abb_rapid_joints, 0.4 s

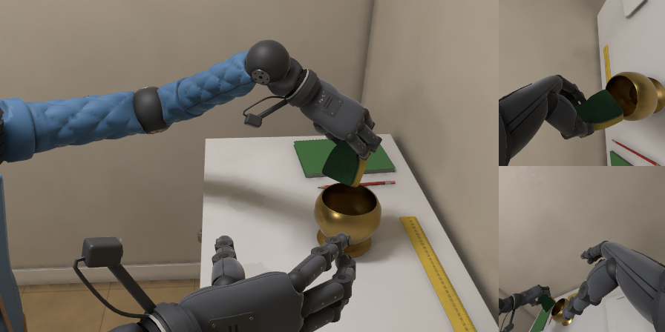R joints 56 18 -4 129 45 -81 84, 560 -126 318, 31 92 -23, 95 -29 12, 96, tips 17 -13 122, 29 106 124, 6 107 125, -18 107 121. L joints 86 35 -47 85 47 -76 -25, 734 274 195, 48 42 -77, -68 73 -3, 39, tips 17 -15 124, 26 -71 125, 6 -70 126, -13 -40 65. Torso joints 247. Camera 508 -513 671, 4 84 -55, 100 -5 0
T_ROB_R: MoveAbsJ [55.6,17.8,-4.4,128.8,44.8,-81.3,83.8], vmax, fine, tool0;
T_ROB_R: g_MoveTo 96.0;
T_ROB_R: Set_thumb [16.8,-12.7,121.9];
T_ROB_R: Set_index [29.1,105.9,123.5];
T_ROB_R: Set_middle [5.6,107.0,124.6];
T_ROB_R: Set_ring [-18.0,106.8,121.1];
T_ROB_L: MoveAbsJ [86.4,35.4,-46.9,84.7,46.5,-75.6,-24.8], vmax, fine, tool0;
T_ROB_L: g_MoveTo 39.0;
T_ROB_L: Set_thumb [16.6,-15.3,124.1];
T_ROB_L: Set_index [25.7,-71.1,124.8];
T_ROB_L: Set_middle [5.6,-70.4,125.6];
T_ROB_L: Set_ring [-13.1,-40.4,65.3];
Set_torso [246.9];

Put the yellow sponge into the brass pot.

T_ROB_L: MoveAbsJ [86.8,32.6,-49.1,82.1,41.8,-72.4,-25.8], vmax, fine, tool0;
T_ROB_L: g_MoveTo 23.6;
T_ROB_L: Set_thumb [16.5,-23.9,124.0];
T_ROB_L: Set_index [25.6,-66.9,124.7];
T_ROB_L: Set_middle [5.6,-66.8,124.7];
T_ROB_L: Set_ring [-13.2,-40.4,64.8];
